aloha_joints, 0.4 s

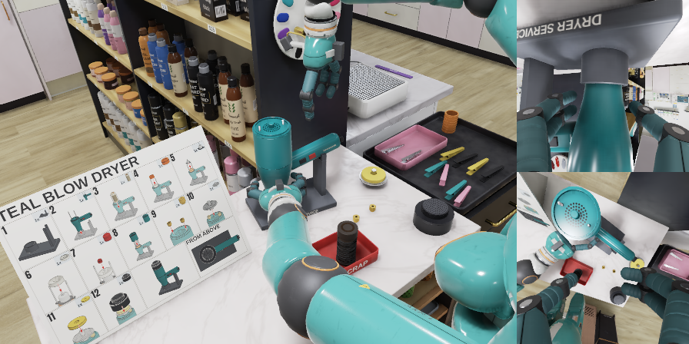R joints 104 82 -81 92 -73 94 -54, 479 -352 293, 2 0 -100, -5 -100 0, 59, tips 0 -45 144, 12 30 131, -12 31 132. L joints 90 -4 -102 43 -41 -9 52, 571 -312 85, 50 -80 -34, 85 53 1, 74, tips 0 46 145, 12 -45 147, -12 -45 147. Torso joints 478. Base. Camera 197 410 735, 40 -69 -60, -89 -45 -8
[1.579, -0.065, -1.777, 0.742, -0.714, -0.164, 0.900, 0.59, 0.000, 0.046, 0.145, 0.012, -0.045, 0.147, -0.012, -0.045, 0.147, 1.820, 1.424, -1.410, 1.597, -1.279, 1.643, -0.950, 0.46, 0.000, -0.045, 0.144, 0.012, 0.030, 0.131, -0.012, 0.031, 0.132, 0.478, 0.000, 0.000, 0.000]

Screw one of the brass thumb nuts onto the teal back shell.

[1.576, -0.067, -1.773, 0.738, -0.718, -0.161, 0.901, 0.59, 0.000, 0.047, 0.145, 0.012, -0.045, 0.147, -0.012, -0.045, 0.147, 1.747, 1.671, -1.488, 1.921, -1.292, 1.486, -0.092, 0.24, 0.000, -0.028, 0.130, 0.012, 0.019, 0.131, -0.012, 0.018, 0.131, 0.478, 0.000, 0.000, 0.000]
